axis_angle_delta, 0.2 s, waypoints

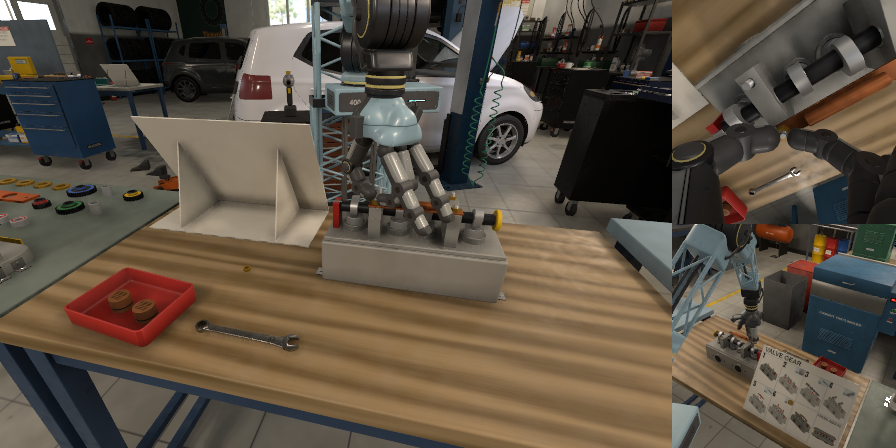R 715 -146 160, -1 -1 -100, 86 51 -2, 6, tips 0 -16 157, 30 120 161, 0 13 159, -30 119 162. Base. Camera 1221 -312 394, -87 16 -47, 18 98 0

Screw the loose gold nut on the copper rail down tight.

position: 0.0 0.0 0.0; rotation: 0.00 0.00 -1.00 21.6; gripper: 0.0; thumb: 0.0 0.3 -0.1; index: 0.0 -0.3 0.3; middle: 0.0 -0.5 -0.2; ring: 0.0 0.0 -0.1
base: 0.0 0.0 0.0
